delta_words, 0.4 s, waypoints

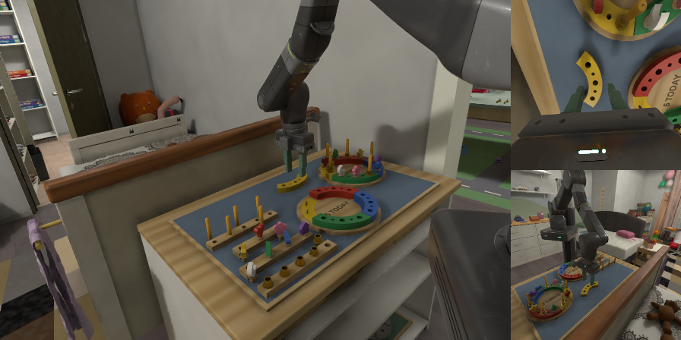R 89 375 861, 0 100 -1, 66 -1 -75, 44. Base. Camera 439, -3 39 92, 100 9 0

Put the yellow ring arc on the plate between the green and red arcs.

R down 38 tipaway 0
